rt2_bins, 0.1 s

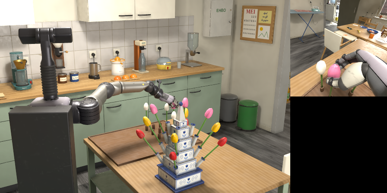R 546 -605 206, 48 -42 -77, -66 -75 0, 24, tips 13 18 105, 19 54 105, 5 55 106, -8 35 51. Base. Camera -1372 -389 833, 96 -2 -28, -2 -100 -1

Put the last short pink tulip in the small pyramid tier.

0 122 128 148 129 127 120 225 128 128 128 128 128 128 128 128 128 128 128 128 128 128 128
